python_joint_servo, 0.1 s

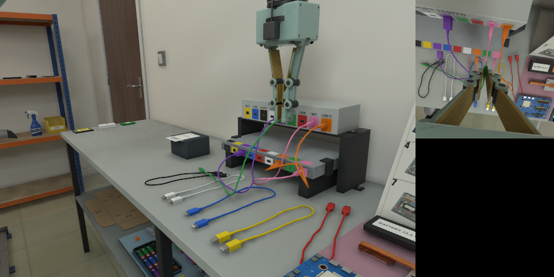R joints 30 42 71 0 67 -31, 824 -464 223, 0 0 -100, 0 -100 0, 9. Torso joints 22. Camera 268 -917 343, 56 79 -25, 81 -59 -4
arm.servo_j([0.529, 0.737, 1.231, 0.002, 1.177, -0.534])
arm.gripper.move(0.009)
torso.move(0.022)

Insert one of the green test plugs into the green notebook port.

arm.servo_j([0.527, 0.725, 1.273, 0.002, 1.146, -0.532])
arm.gripper.move(0.000)
